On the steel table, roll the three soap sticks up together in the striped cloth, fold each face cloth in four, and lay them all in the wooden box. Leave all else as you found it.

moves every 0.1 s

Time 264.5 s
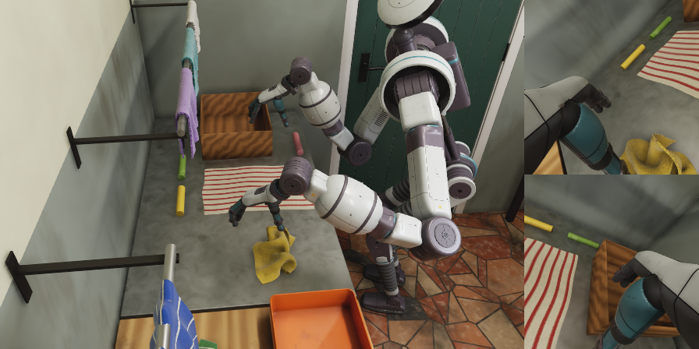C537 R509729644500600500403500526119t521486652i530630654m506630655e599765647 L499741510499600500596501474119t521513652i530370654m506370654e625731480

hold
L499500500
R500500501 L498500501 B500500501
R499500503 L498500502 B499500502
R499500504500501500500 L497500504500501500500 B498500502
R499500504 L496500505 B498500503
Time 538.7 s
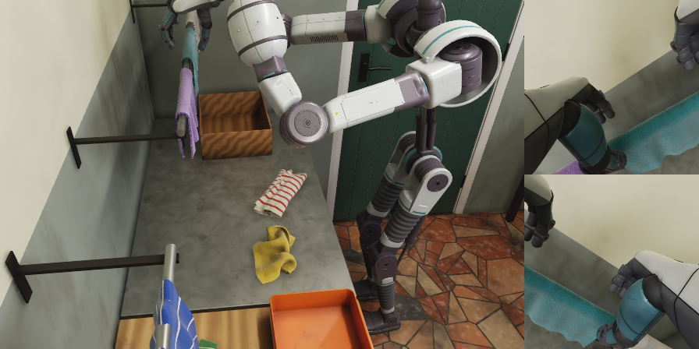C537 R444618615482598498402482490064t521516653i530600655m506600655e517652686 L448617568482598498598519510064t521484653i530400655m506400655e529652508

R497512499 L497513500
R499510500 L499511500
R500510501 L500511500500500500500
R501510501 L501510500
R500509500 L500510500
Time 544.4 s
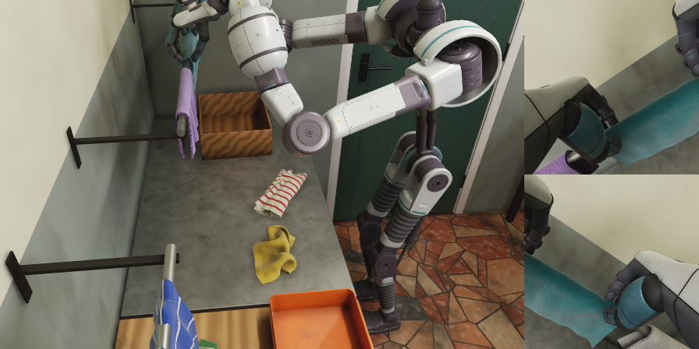C537 R444625614482598499402482490009t521548652i530577655m506578654e518658687 L448626568482598498598518510020t521462653i530422655m506421654e531659507

Rm500495498
L499500501
R499504501 L500499500
Rt502511496 L500498500
R499503501
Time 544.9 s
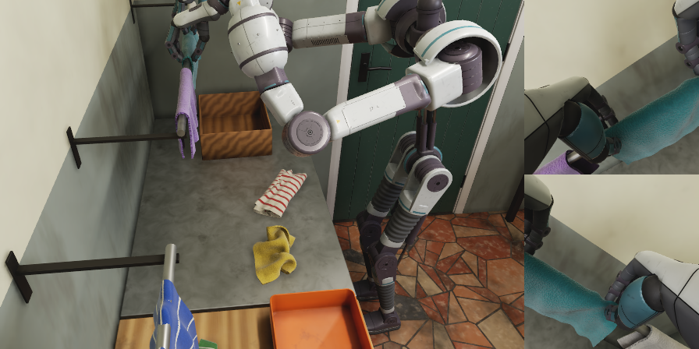C537 R444625614482598498402482490004t521551651i529575654m506576653e518657687 L448625568482598498598518510019t521461652i530422655m506421654e531659507

R499502501 L500497501
R499501500e500498503 L500497501
R499500500 L499498500
R499499501 L499500500i499510497m500504499
R499498500t502511496 L499500500t502489497
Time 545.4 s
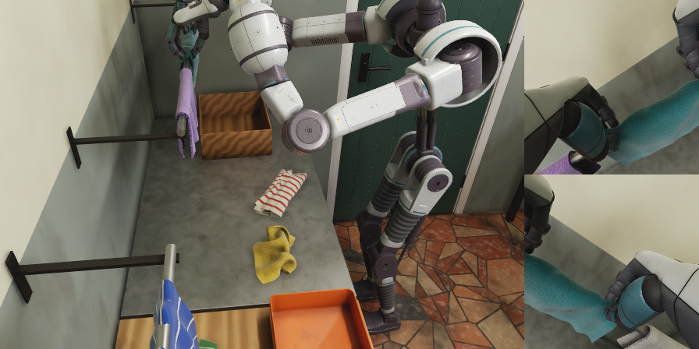C537 R444624615483598499402483490004t521551651i529575654m506576653e518656688 L449623568482598498598518510010t521456651i530425654m506424653e531658507

R499498500 L499499500
R500497500 L499498500i500509497
R500497500 L499498500t502489497i500509497m500503499
R500497500 L500498500t501489497m500503499
R499498500 L500498500t501490497i500508497
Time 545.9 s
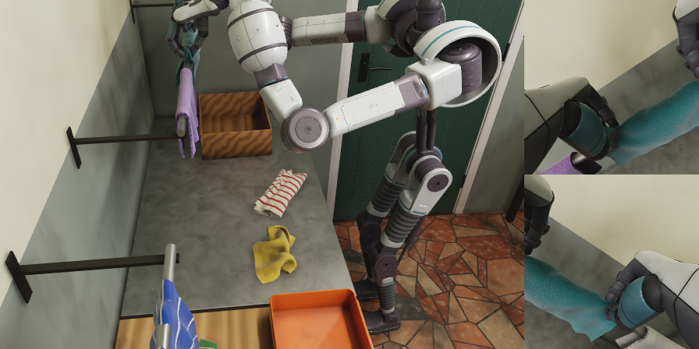C537 R444623615483599499402483490003t521551651i529574654m506575653e518655687 L449622568482598498598518510006t522453651i530428653m506426653e530657508

R499497500 L499498500m500503499
R500497500 L499497500
R501497500 L500497500i499508498
R501497500 L501497500
R500497500 L500497500
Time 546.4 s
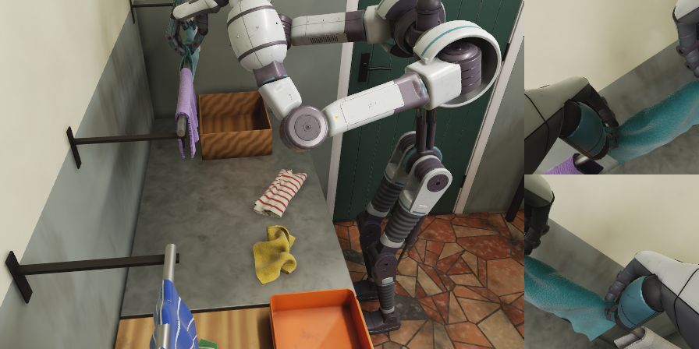C537 R444621615483599499402483490003t521551651i529574654m506575653e517654687 L449620568482598498598518510004t522453651i529429653m505427653e530655508

R500497500 L500497500t501490497i500508497m501503500
R500497500 L500497500
R500498500 L500498500t501489497
R500498500 L500498500i500509497m500504499
R500498500 L500499500
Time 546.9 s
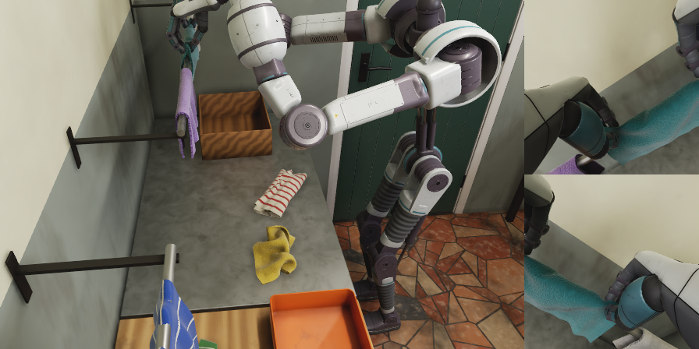C537 R445619615483599499402483490003t521551651i529574654m506575653e517653686 L449618568482598498598518510004t522452651i530429654m506427654e530654508

R500498500 L500499500t501489496
L500499500i500510497
Lt501488496m500504498
hold
hold
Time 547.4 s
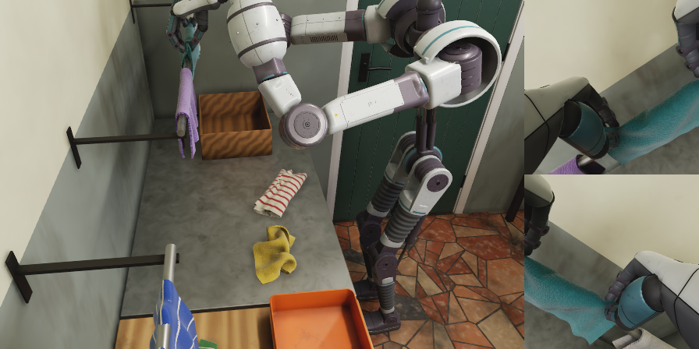C537 R445618615483599499402483490003t521551651i529574654m506575653e517652686 L449618568482598498598518510004t522453652i530429654m506428653e529654508

hold
hold
hold
hold
hold
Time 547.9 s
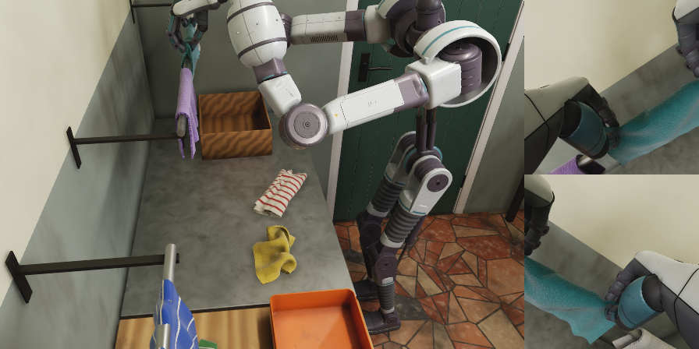C537 R445618615483599499402483490003t521551651i529574654m506575653e517652686 L449618568482598498598518510004t522453652i530429654m506428653e529654508

L500500500
R501498500500500501500 L501497500
R502495501 L502494500500500501500
R504492501499500502500 L503490500500500502500
R505491501499500503500 L505489500500500503500
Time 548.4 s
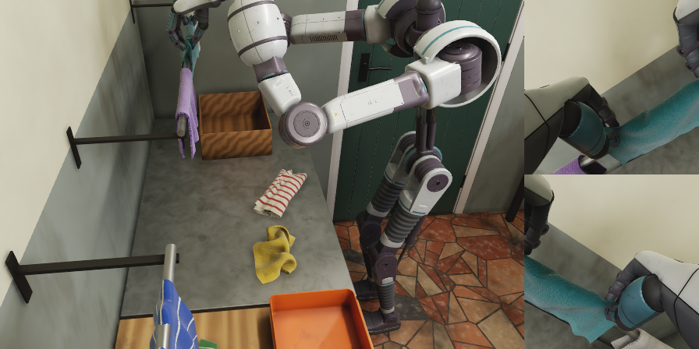C537 R445617615481598498402481490003t521551651i529574654m506575653e517652687 L449616568481598498598519510004t522453652i530429654m506428653e529653508

R506490501500500504500 L506488500500500504500
R507489501500500505500 L507488500499500505500
R509490501499500505500 L508487501499500505500
R510491501499500505500 L510488501499500505500
R514490502499500507500 L514489502499500507500i499510496
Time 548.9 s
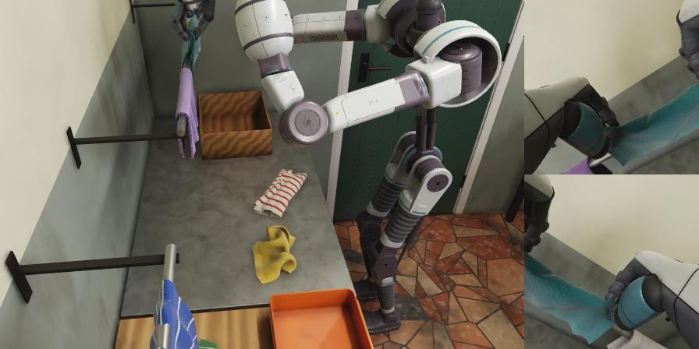C537 R449611615473596497404472490003t521552651i529575654m506575653e517652689 L453609568472596497596528510004t522452651i530429654m506428653e529651507

R519489503499500509500 L519489502499500508500
R524490503499500509500 L524491502499500509500e506504488
R527492503499500509500 L527492502499500510500
R529496502499500509500 L528496502499500509500
R529501503500500508500 L528501503499500508500
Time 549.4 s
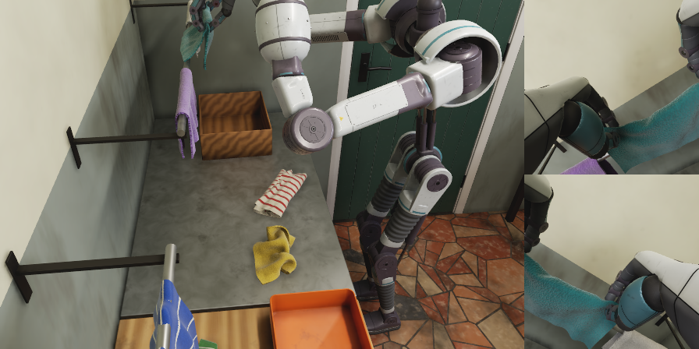C537 R461606617456590495411456491003t521552651i529575654m506575653e521656695 L465604569456590495589544509004t522452651i529428654m506428653e532654502

R529505504500500507500 L530505503499500507500
R529509503499500506500 L530508504499500506500
R525512503500500504500e509511513 L525511503500500504500
R519514502500500502500e508510511 L518514502500500502500
R512521500e508513508 L511520500
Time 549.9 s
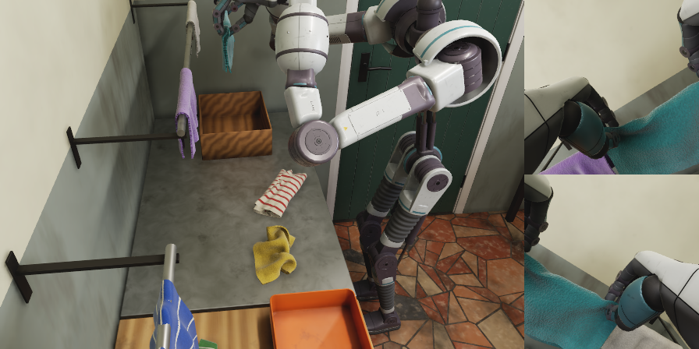C537 R475610618447585495416447491003t521552651i529575654m506575653e525662701 L479608571447585495584553509003t522452651i529428654m506428654e536661498

R506531497500500498500 L506530498500500498500
R503538496501500496500 L503538496500500496500
R502541495501500496500 L503542495500500496500e517526488
R502544494500500496500 L503545494500500496500e520527486
R502545494500500496500 L503546494500500496500e521528487
